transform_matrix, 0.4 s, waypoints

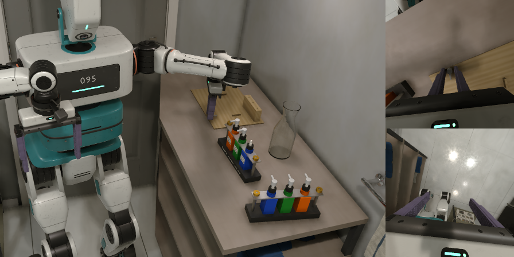R 333 -168 257, 0 0 -100, 0 -100 0, 128. L 20 555 24, 0 0 -100, -90 44 0, 28. Base. Camera 1310 -381 1088, -67 45 -58, 49 87 10
right matrix: 1.000 0.000 0.000 0.333 0.000 -1.000 0.001 -0.168 0.000 -0.001 -1.000 0.257; gripper: 0.128
left matrix: -0.440 -0.898 0.003 0.020 -0.898 0.440 -0.002 0.555 0.001 -0.004 -1.000 0.024; gripper: 0.028
base: 0.000 0.000 0.000

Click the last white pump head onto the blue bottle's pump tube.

left matrix: -0.439 -0.898 0.003 0.020 -0.898 0.439 -0.002 0.555 0.001 -0.004 -1.000 0.028; gripper: 0.010
